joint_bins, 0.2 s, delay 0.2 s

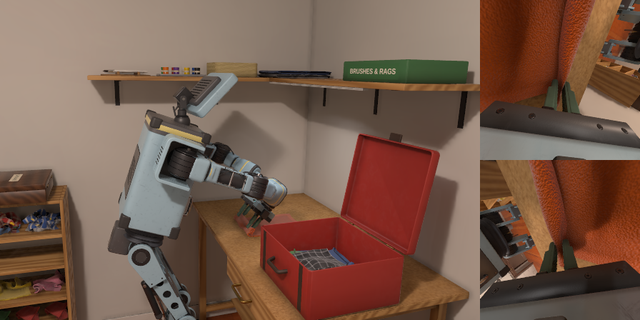R joints 87 -4 -99 48 -70 95 -38, 401 24 34, -63 0 -77, 77 -1 -63, 12. L joints 92 30 -105 74 110 -92 -48, 404 204 33, -63 0 -78, -78 0 63, 10. Torso joints 466. Base. Camera -177 -1782 767, 27 94 -21, 96 -27 2

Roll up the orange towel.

127 125 128 120 128 130 123 23 127 125 128 121 128 126 125 24 128 128 128 128
